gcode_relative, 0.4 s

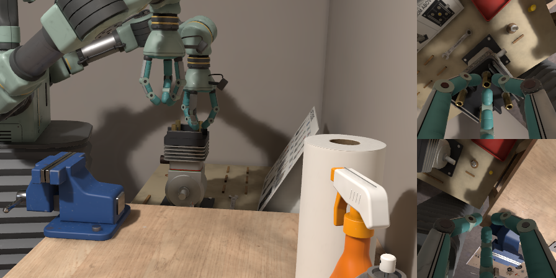R 400 -216 349, 0 0 -100, -25 -97 0, 16, tips 0 -16 147, 14 9 147, -14 8 146. L 506 -14 254, 1 1 -100, -42 -91 -1, 19, tips 0 18 146, 15 -10 145, -15 -8 145. Base. Camera 314 -1334 494, 16 97 -21, 99 -16 3

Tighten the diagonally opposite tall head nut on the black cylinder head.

T1 G91 G1 X0.0 Y0.0 Z0.0 A0.0 B0.0 C0.0 S16.2
T2 G91 G1 X-10.8 Y19.4 Z14.8 A0.2 B0.0 C17.3 S24.2
T2 M100 (thumb) 0.0 1.5 0.9
T2 M100 (index) 1.1 -0.4 0.6
T2 M100 (middle) -0.5 -0.6 0.9
